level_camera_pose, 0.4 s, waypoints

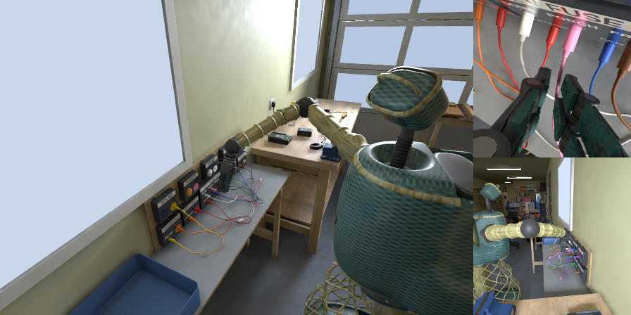R -89 813 1149, -24 91 -33, 41 40 82, 16. Base. Camera 942, -1 48 88, 100 2 0
R478703537476591467541540582016 B500500500

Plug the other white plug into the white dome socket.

R496692528491596474508527596030
